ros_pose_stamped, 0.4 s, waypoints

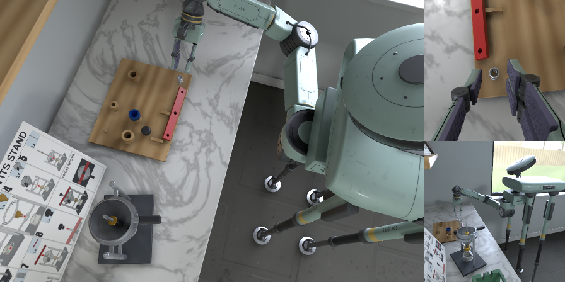R 638 -200 85, 6 57 -82, 100 -10 0, 32. Base. Camera 428 382 1045, 4 -34 -94, -97 -26 5
pose: {position: {x: 0.6381, y: -0.1998, z: 0.0849}, orientation: {x: -0.705, y: -0.642, z: -0.225, w: 0.202}}
gripper: {position: 0.0316}
base: {forward: 0.0000, left: 0.0000, turn_left: 0.000}

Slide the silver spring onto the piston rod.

pose: {position: {x: 0.6387, y: -0.1849, z: 0.0410}, orientation: {x: -0.705, y: -0.642, z: -0.224, w: 0.202}}
base: {forward: -0.0002, left: -0.0001, turn_left: 0.000}
